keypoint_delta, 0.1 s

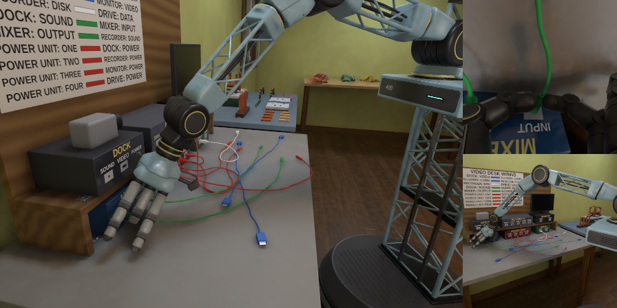R -225 397 592, -45 87 -20, 11 -17 -98, 5, tips 0 -16 157, 30 104 173, 0 12 159, -30 103 173. Camera 421, 1 35 94, 100 -2 0

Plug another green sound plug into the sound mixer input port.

R496498497505502499502503508t500517490i500504498m500473482r500496503
